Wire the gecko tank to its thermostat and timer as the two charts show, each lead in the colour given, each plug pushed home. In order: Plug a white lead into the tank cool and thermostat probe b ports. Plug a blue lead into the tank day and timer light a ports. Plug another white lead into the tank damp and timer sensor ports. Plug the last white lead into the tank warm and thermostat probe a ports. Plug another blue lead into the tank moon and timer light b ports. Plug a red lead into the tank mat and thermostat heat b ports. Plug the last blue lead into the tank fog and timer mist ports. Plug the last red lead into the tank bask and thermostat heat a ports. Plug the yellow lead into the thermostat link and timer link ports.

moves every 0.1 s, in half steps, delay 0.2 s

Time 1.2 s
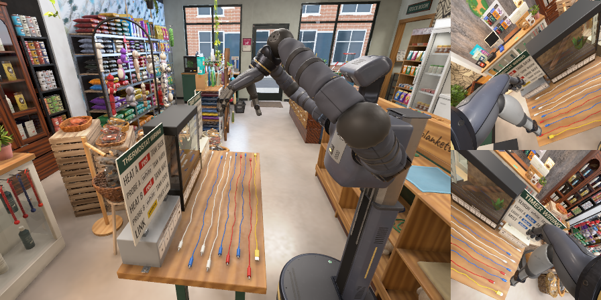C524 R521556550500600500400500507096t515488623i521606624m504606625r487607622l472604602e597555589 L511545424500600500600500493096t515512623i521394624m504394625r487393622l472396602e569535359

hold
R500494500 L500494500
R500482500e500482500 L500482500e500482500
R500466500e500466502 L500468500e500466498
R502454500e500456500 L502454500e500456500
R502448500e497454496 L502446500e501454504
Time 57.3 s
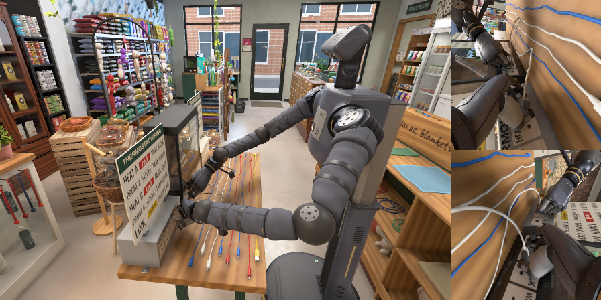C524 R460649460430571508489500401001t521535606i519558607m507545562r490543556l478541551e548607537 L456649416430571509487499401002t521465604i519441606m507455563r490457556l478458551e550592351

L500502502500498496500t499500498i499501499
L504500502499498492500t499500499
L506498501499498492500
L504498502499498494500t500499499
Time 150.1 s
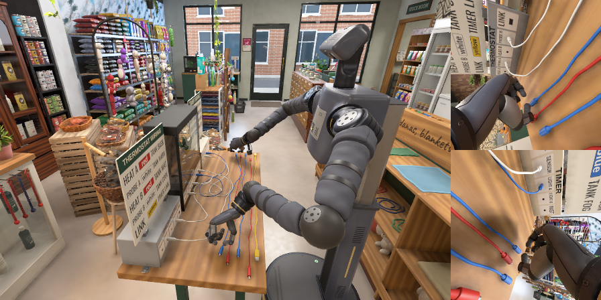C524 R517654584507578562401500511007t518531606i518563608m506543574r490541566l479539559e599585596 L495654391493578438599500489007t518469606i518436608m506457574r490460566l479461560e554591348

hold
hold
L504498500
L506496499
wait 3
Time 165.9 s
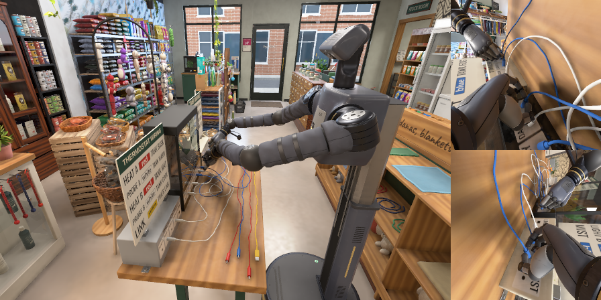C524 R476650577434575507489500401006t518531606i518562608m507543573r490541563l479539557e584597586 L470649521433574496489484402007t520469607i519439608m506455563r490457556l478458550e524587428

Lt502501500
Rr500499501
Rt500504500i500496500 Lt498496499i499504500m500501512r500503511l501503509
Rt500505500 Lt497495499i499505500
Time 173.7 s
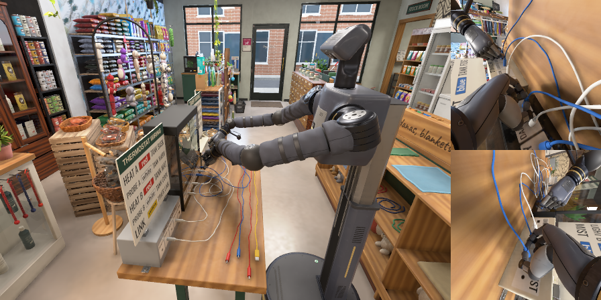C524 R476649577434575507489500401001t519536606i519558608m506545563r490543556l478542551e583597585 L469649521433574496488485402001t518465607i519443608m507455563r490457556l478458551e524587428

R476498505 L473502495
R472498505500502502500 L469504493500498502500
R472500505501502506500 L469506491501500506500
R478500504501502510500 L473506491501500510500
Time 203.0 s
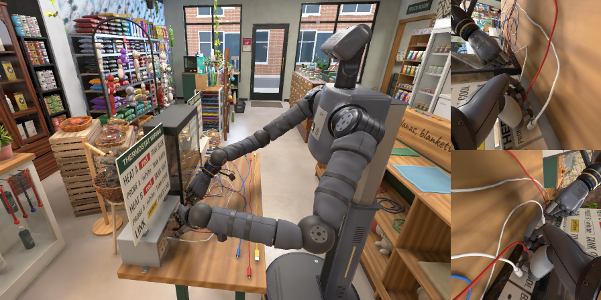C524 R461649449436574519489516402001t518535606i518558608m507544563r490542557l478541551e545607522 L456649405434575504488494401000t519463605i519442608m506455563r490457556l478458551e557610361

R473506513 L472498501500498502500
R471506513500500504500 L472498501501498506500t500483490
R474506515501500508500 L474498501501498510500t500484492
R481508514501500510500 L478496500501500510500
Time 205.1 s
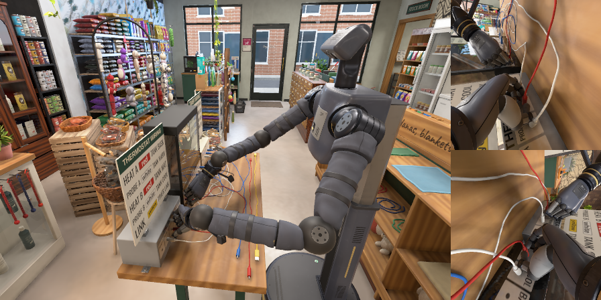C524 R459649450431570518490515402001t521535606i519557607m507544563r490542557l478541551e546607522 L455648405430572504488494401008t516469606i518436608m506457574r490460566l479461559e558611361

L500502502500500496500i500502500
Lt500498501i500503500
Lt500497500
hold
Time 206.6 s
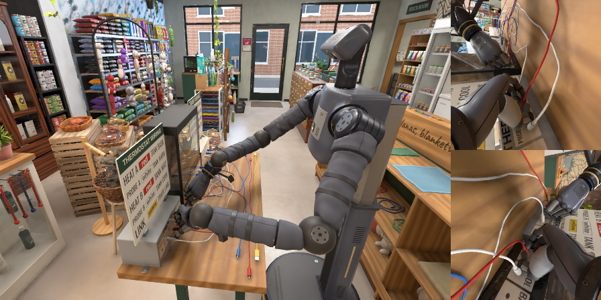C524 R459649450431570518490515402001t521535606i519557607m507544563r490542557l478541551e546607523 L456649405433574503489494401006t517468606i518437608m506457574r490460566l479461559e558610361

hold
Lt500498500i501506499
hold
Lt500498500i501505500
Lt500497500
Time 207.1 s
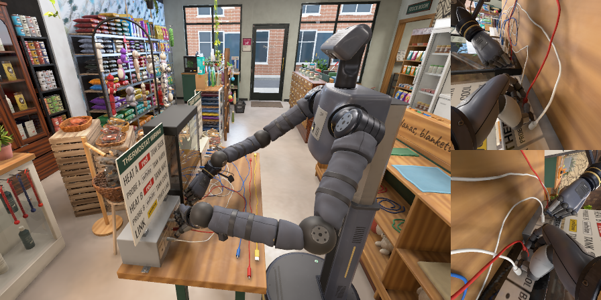C524 R459649450431570518490515402001t521535606i519557607m507544563r490542557l478541551e546607523 L456648405433574503489494401005t517468606i518438608m506457574r490460566l479461559e558610360

Lt500498498i500504498m500500499
Lt501489494i502511493m500500497r500500497l500500498
Lt503482489i504518487l501500497
Lt503481488i504518486m500500497r500500497
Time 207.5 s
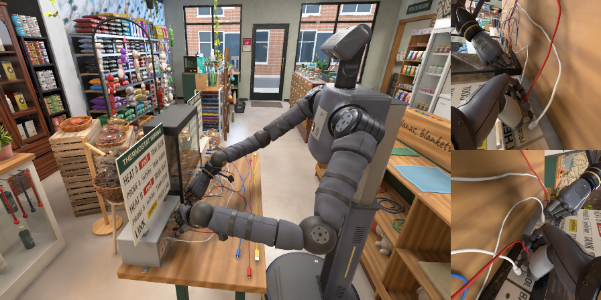C524 R459649450431570518490515402001t521535606i519557607m507544563r490542557l478541551e546607523 L456648405433574503489494401001t517466606i518442608m506457574r490460566l479461559e558610360

Lt503479487i505520486m500500497r500500497l501499497
Lm500500497r500500497
Lm500500497l500500498
L494504501m500500497r500500497l500500498
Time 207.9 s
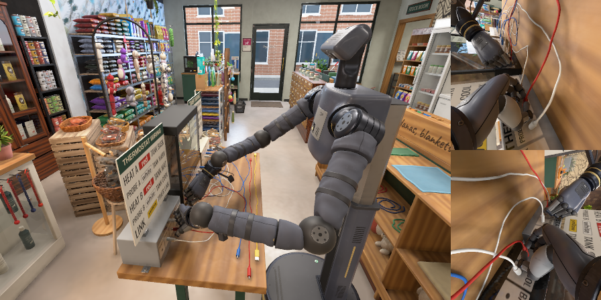C524 R459649450431570518490515402001t521535606i519557607m507544563r490542557l478541551e546607523 L456648405433574503489494401001t518465606i519443608m506457570r490460562l479460556e558610361

L492504501
L488502501i505521485m500500497r500499497l500499498
L486502502
L486502502
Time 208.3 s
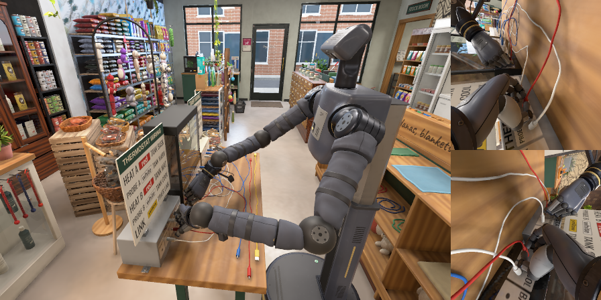C524 R459649450431570518490515402001t521535606i519557607m507544563r490542557l478541551e546607522 L456648405433574503489494401000t518465606i518443608m506457567r490460559l479460554e558610361

L486502502m500499498r499499499l500499499
hold
hold
Lm500499499r500499499l500499499
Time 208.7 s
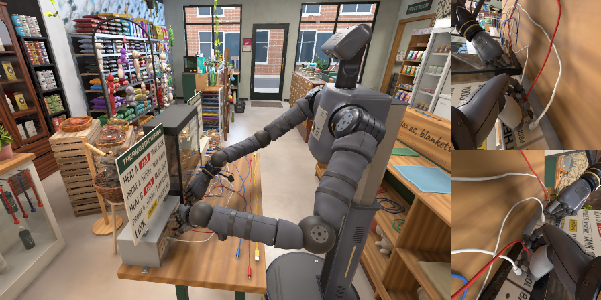C524 R459649450431570518490515402001t521535606i519557607m507544563r490542557l478541551e546607522 L456648405434575504488494401001t518465606i519443608m506456564r490459557l478459552e557610361

L484504500
L480502500
L476500503
L472498503500500502500
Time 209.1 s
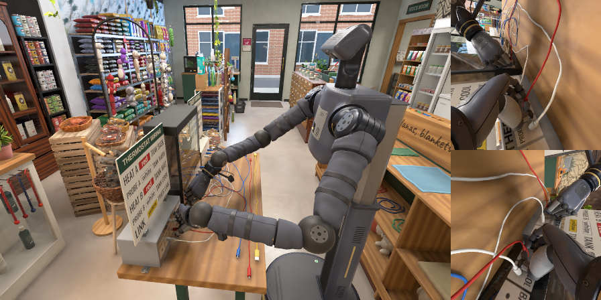C524 R459649450431570518490515402001t521535606i519557607m507544563r490542557l478541551e546607522 L456648405434575504488494401001t519465606i519443608m506455563r490458556l478458551e557610361

L470498501500498504500
L474498499501498510500
L476498499501498512500
L478498498501498508500
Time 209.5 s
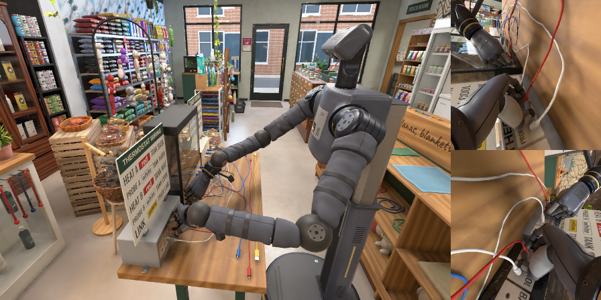C524 R459649450431570518490515402001t521535606i519557607m507544563r490542557l478541551e546607522 L454648406433574504488495401000t523464605i519443607m506455563r490458556l478458551e556610362

hold
hold
L486500500t498490495i502511494
L494502503t499500500i500501500
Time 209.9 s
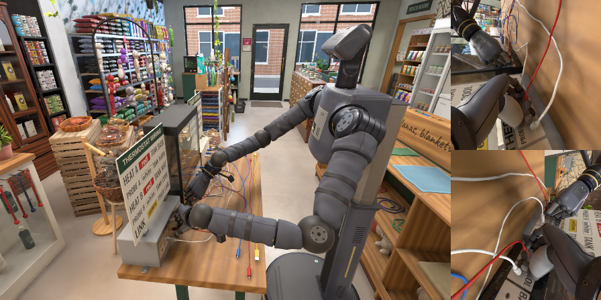C524 R459649450431570518490515402001t521535606i519557607m507544563r490542557l478541551e546607522 L454648406430571505488495401000t523464605i519443607m506455563r490458556l478458551e557611362

L494502503500500500500t500502500i500499500
L494502503500500498500t501503501i500497500
L498504500499500494500t501503500i500497500
L502508498499500492500t500502500
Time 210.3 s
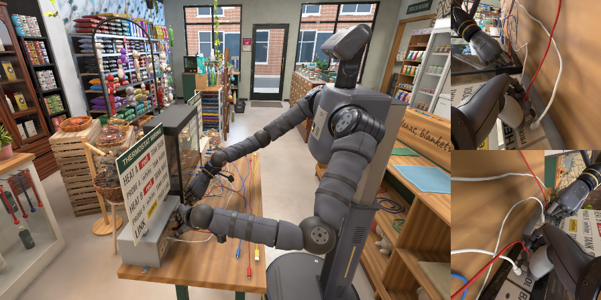C524 R459649450431570518490515402001t521535606i519557607m507544563r490542557l478541551e546607523 L454648406429570504488495401002t523466605i518442608m506455563r490458556l478458551e558611362

L502508498499500492500i500498500
L502506500499498494500t499499500
Lt498499500i500498500m500501504r500502502l500501501
Lt496500501i499498500m500501506r500502506l501502505
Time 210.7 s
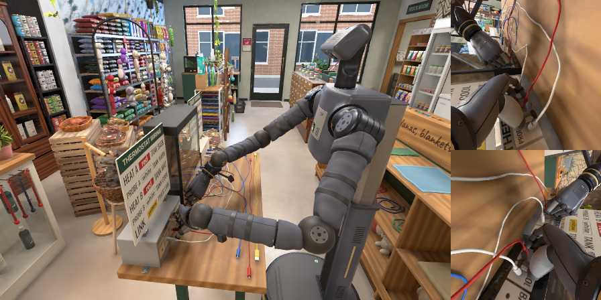C524 R459649450431570518490515402001t521535606i519557607m507544563r490542557l478541551e546607523 L455649405433574504488495401006t524468605i518440608m506455563r490458556l478458551e558610361

Lt496501501l501503505
Lm500500506l501502505
Lm500501504r500500503
Lt499500500
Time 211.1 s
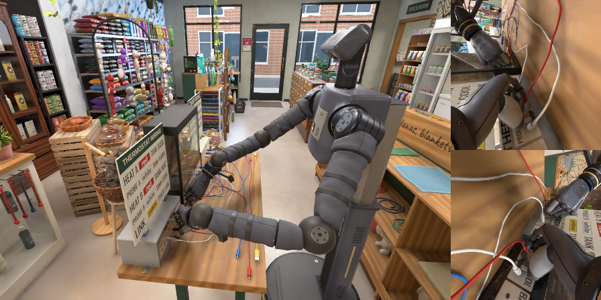C524 R459649450431570518490515402001t521535606i519557607m507544563r490542557l478541551e546607523 L456649405433574503489495401006t520468606i518438608m506456568r490460562l479460556e558610361

L494502503m500500502r500500502l500500502
Lt499500500m500500502r500500502
L496502502r500500502l500500502
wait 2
Lt499496500i500504500m500500501
Lt499495500
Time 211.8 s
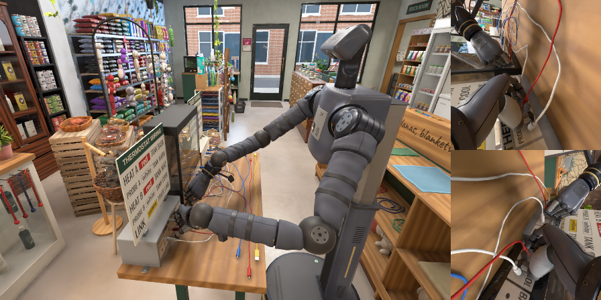C524 R459649450431570518490515402001t521535606i519557607m507544563r490542557l478541551e546607523 L456649405433574503489495401006t518468606i518437608m506457573r490460566l478461559e558610361

Li501505500
Lt500499500i500505500
Lt501499498i501503498
Lt501491494i502510494m500500498r500500498l501500498
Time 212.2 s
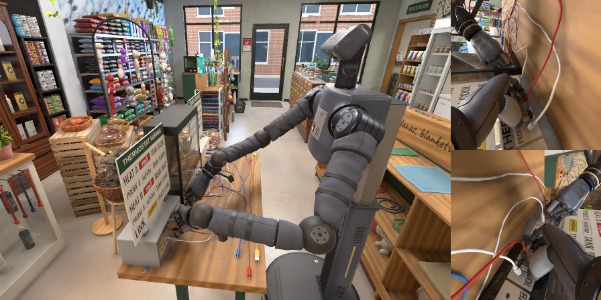C524 R459649450431570518490515402001t521535606i519557607m507544563r490542557l478541551e546607523 L456649405433574503489495401001t517465607i518441608m507457574r490460566l478461560e558610361

Lt503482488i504516488m500500497r500500497
Lt503480488i504518488m500500497l501500497
Li504518489m500500497r500500497l501500497
Lt502485492i503514492m500500497r500500497
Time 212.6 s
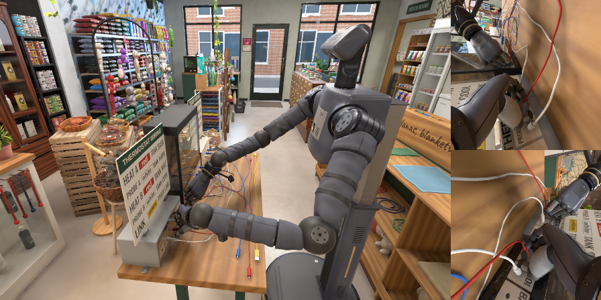C524 R459649450431570518490515402001t521535606i519557607m507544563r490542557l478541551e546607523 L456649405433574503489495401001t518465606i518442607m507457572r490460564l479461558e558610361

Lt501489494i502510494m500500497l500500498
L494502501t501490495i502509495m500500497r500500497l500500498
L492500499m500500497l500500498
L490500499m500500497r500499497l500499498
L488500499t501488493i502511493m500500497l500499498
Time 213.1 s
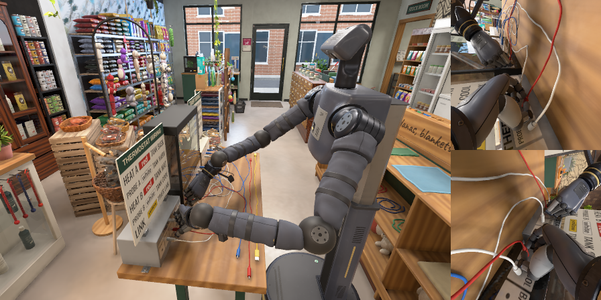C524 R459649450431570518490515402001t521535606i519557607m507544563r490542557l478541551e546607523 L456649405433574503489495401000t518465606i518443608m507457568r490460560l479461555e558610361

L486500502t501486492i502513492
Lt501484491i502515491m500499498r500499499l500499499
Lt501482489i502517489l500499499
Lt502480488i503519488m500499499
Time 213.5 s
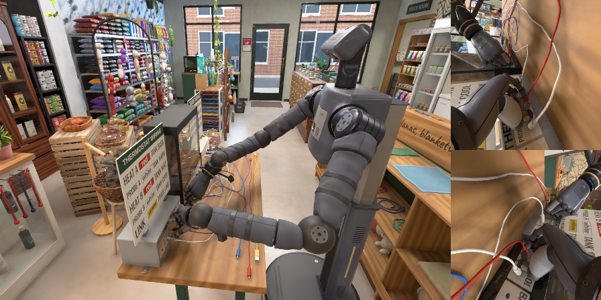C524 R459649450431570518489515402001t521535606i519557607m507544563r490542557l478541551e546607522 L455649405433574504489495401000t519465606i520443607m507457564r490459558l479460552e557610361

Lt502479487i503519487m500499499r499499499l500499499
hold
Lr499499499
L486500500
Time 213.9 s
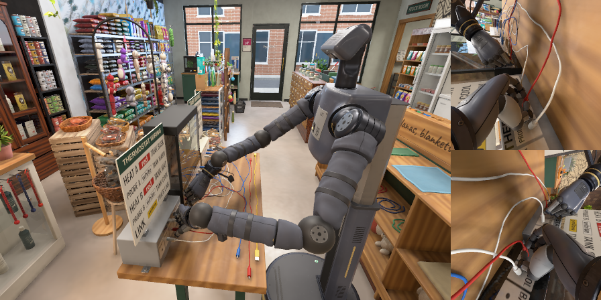C524 R459649450431570518489515402001t521535606i519557607m507544563r490542557l478541551e546607522 L456649405433574504489495401001t518465606i519442608m507455563r490458557l478459551e557610361

L484500500
L478500500
L472500499
L470498499500500502500
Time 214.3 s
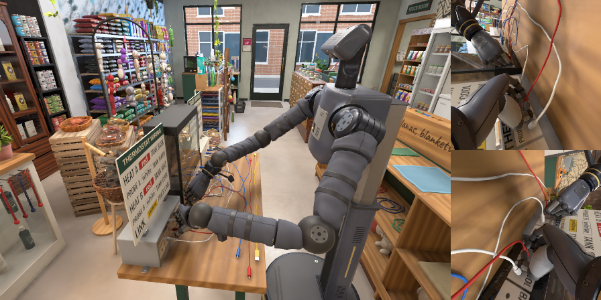C524 R459649450431570518489515402001t521535606i519557607m507544563r490542557l478541551e546607522 L456649405433575504489495401001t518465606i519442608m507455563r489458556l478458551e557610361

L470498497500500504500
L475498497501498508500
L477496496501498512500
hold
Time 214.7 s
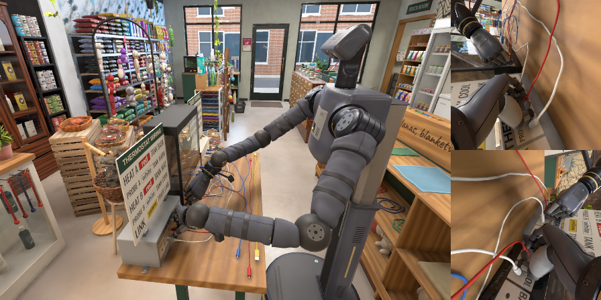C524 R459649450431570518490515402001t521535606i519557607m507544563r490542557l478541551e546607522 L453649405433574505488495401000t521464606i519442608m507455563r489458556l478458551e556610363

hold
R491502507t499517490i503484490r500501499 L486498500t500485491i503516490
R498500502500500500500t500506497i501494497 L494500503500500502500t500495497i501506497
R500500500t500499500i500501500r500499500 L494500503500500500500t500501500i500499500
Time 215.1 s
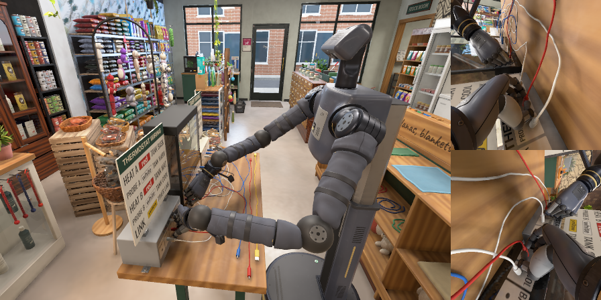C524 R459649450431570518490515402001t521535606i519557607m507544563r490542557l478541551e546607522 L453649405430571505488495401000t521464606i519442608m507455563r489458556l478458551e557611362

R502498502t500497500i499502500r500499500 L496498502t500502500i500498500
R506488501t500495502i499503500 L502490502t500503501i500496501
R516476500500500498500t500496500i499503499 L512480501500500498500t500503501i500496500
R536466498499502492500t500498500i500503500m500499502r500500502l500499501 L532468496499500494500
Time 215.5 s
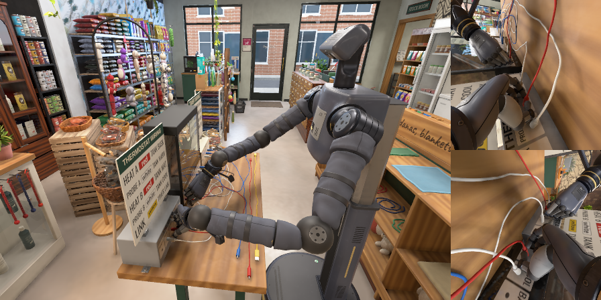C524 R460648450431570518489515402003t521533606i518559608m507544563r490542556l478541551e546608524 L453648405429571505487495401003t521466606i519441608m507455563r489458556l478458551e558611361

R555462502499504488500t498500499i500503500m500499506 L549462492499496490500t498501500i499498500m500501504r500500503l500501503
R564470529497514488500r500499506l501498505 L557470489499486490500t497500500m500501506r500501504
R562484565497524492500t498500500m500500506r500499504l501499504 L557482489499476490500t497500500r501503504l501502506
R556496586495528494500m500500506 L550492494501472492500m500500506r500501505l501501503
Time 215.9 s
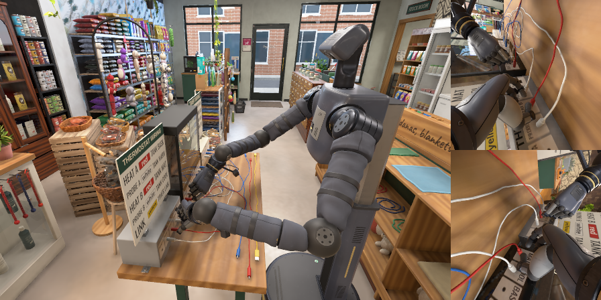C524 R467642450435573518489515402007t520531606i518562608m507543565r490541558l478541552e547608527 L459642404432574504488495401007t521469606i519438608m507455563r489458556l478458551e561608356

R551500593496530496500t499500500r500500502l500500502 L540496497502470496500m500500506r500500504l500500503
R547502593498532498500r500500502 L536500496502468498500r500500504l500500502
R545502592498532500500t499500500r500500502l500500502 L535502492502466500500r500500502
R545502592498530500500r500500502e551512561 L533502492502466500500r500500502
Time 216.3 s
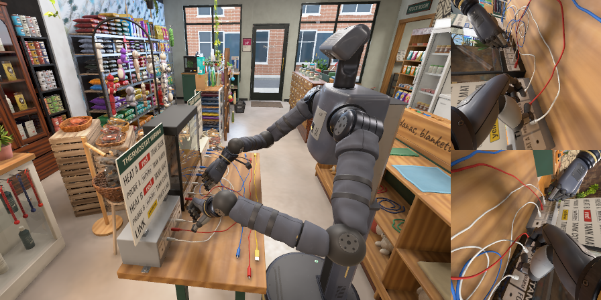C524 R480640467442577528471512405007t518531606i518563608m507543573r490541562l479539556e557615540 L471640402437577491509495401007t518469606i518437608m507456571r490460562l478460556e571607349

R545504594498530500500r500500502l500500502 L534502494502468500500r500500502l501500501
R543504596498532500500r500500502 L532502494500468500500
R543506596498532500500 L532504494500468500500
R541504594498530500500l501500501 L529504493500468500500l500501501
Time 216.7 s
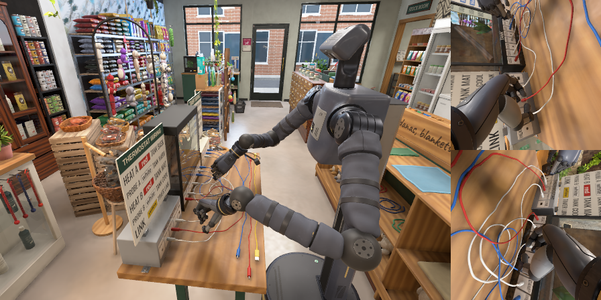C524 R490640487450577538450510414007t518531606i518563608m507543574r490541565l478539558e569618553 L479640400442578477533497406007t518469606i518437608m507456574r490460565l478460558e580610349

R541504592498530500500 L529504493500468500500
R541504594498530502500 L530502495500466500500
R543506594498530502500 L530504495500466500500
R543506594500530502500 L530504495500468502500
